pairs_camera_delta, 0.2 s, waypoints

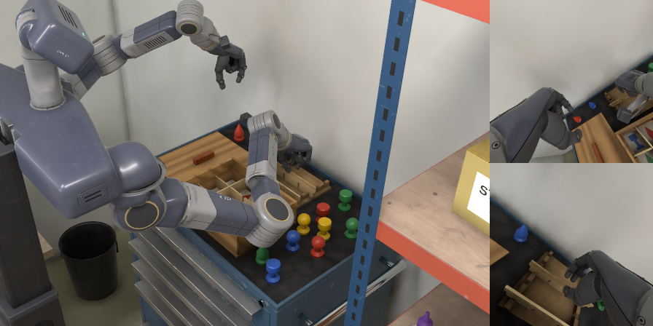R 132 8 1730, 6 77 63, 72 -47 51, 13, tips 15 33 124, 24 61 125, 6 61 125, -10 40 66, -21 39 59. L -38 -220 1663, 0 81 58, -76 38 -53, 24, tips 15 -20 124, 15 -74 125, 6 -43 74, -10 -40 66, -22 -39 60. Base. Camera 1090, 0 -81 -58

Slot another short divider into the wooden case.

R: position x=+1 y=+3 z=+2 rotation rx=+0.3 ry=+2.5 rz=+1.5 grip=-1 thumb thumb_x=+0 thumb_y=+0 thumb_z=+0 middle middle_x=+0 middle_y=+0 middle_z=+0 ring ring_x=+0 ring_y=+0 ring_z=+0 little little_x=+0 little_y=+0 little_z=+0 | L: position x=+0 y=+0 z=+0 rotation rx=+0.0 ry=+0.0 rz=+0.1 grip=+1 thumb thumb_x=+0 thumb_y=+0 thumb_z=+1 index index_x=+0 index_y=+0 index_z=+0 middle middle_x=+0 middle_y=+0 middle_z=-1 ring ring_x=+0 ring_y=+0 ring_z=+0 little little_x=+0 little_y=+0 little_z=+0 | base forward=+0 left=+0 turn_left=+0.0
